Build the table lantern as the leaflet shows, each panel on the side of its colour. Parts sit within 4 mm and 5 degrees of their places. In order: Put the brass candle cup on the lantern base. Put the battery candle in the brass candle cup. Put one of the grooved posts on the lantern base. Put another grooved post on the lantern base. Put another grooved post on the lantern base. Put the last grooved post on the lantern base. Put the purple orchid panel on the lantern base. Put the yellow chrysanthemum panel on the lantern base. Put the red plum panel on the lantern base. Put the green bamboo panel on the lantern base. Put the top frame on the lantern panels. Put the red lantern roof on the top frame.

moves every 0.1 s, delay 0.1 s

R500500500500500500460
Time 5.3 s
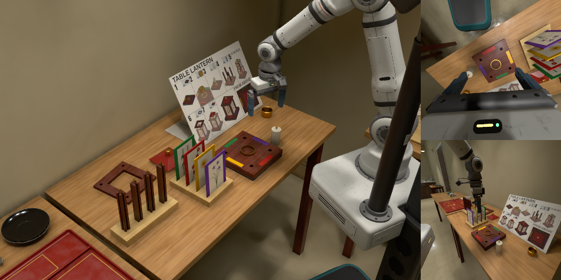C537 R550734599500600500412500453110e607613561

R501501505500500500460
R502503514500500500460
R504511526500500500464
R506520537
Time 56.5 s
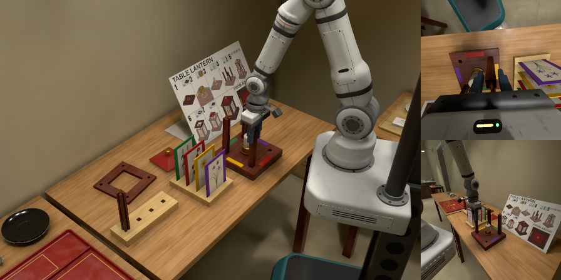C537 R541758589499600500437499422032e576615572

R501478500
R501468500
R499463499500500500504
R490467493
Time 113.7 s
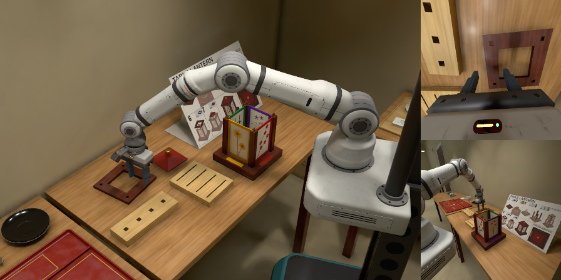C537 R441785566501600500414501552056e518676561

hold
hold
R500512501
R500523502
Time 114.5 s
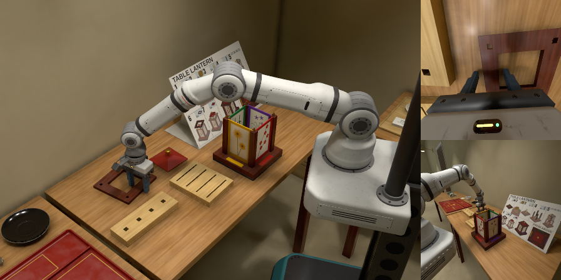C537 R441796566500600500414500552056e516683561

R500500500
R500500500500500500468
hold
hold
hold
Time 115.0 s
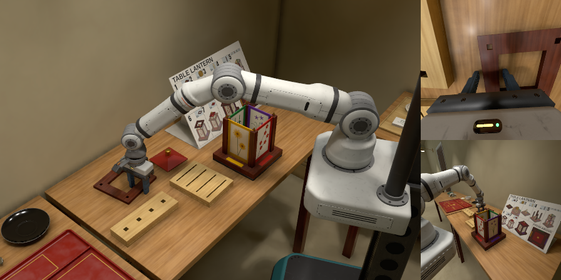C537 R440797566500600500414500552049e516684561

hold
hold
hold
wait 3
R502490501
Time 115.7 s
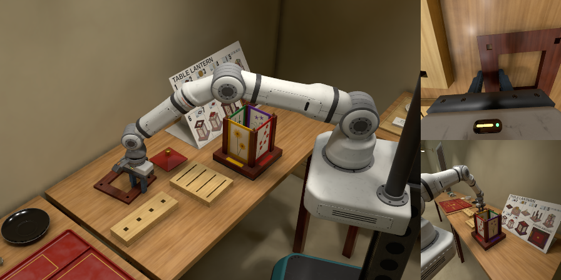C537 R440797566500600500414500552035e516684561

R506479501
R517468504
R530462507501501500500
R540459509
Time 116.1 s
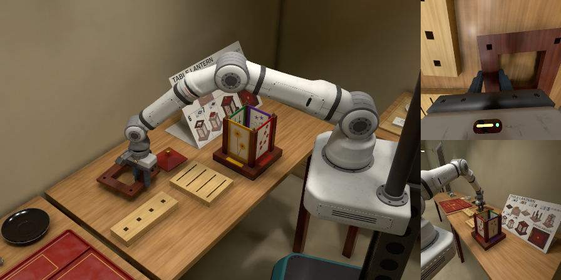C537 R446787567500600500415500552035e518675561

R545459510500501500500
R548459510500502500500
R549460510
R549460510500502499500
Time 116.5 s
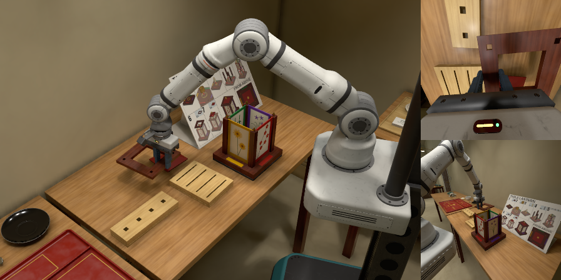C537 R465770571500600500416500554035e531650563

R548461511500502499500
R549462511500502500500
R550463512500502500500
R551465514500502500500
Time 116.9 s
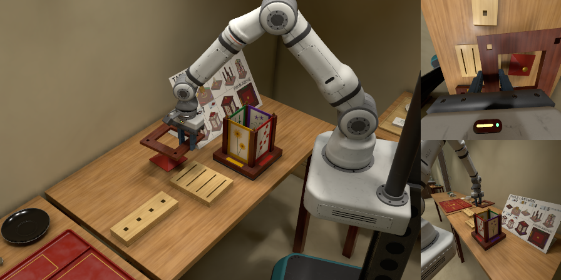C537 R486754576500600500417500556035e548631565

R552469516500502499500
R554473517501502499500
R556477519501503500500
R557481521500503500500
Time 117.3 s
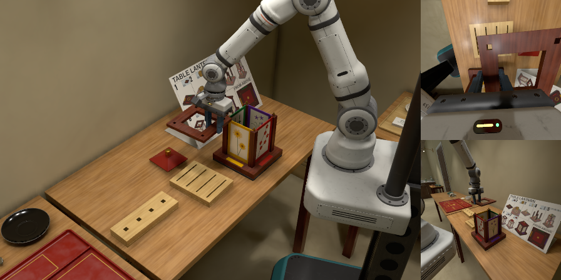C537 R509741583500600500419500559035e569617566

R557485523
R556491524500502499500
R556496525501502499500
R552501524501502500500
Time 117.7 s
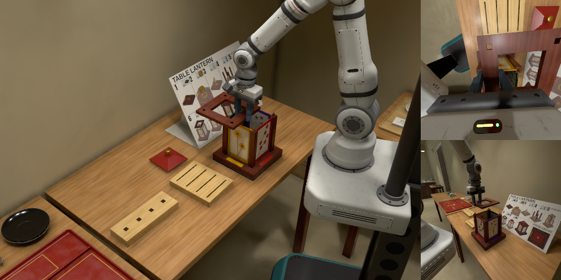C537 R534736592500600499421500562035e589610565

R545505521
R530510515
R516512509
R506508504
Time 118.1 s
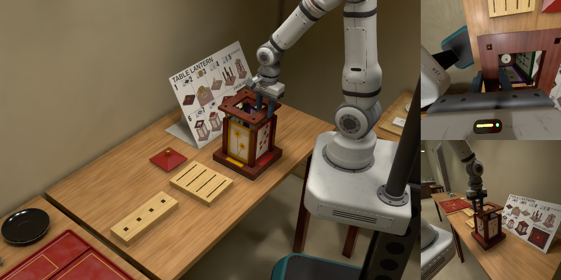C537 R550739600500600500422500563035e598608565

hold
hold
hold
hold
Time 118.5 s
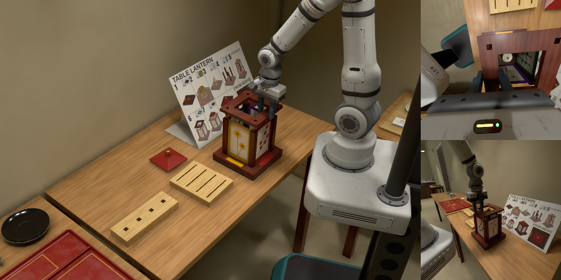C537 R551741600500600500422500563035e597609567

R500499501
R500500500
R500503500
R499505500
R499505500
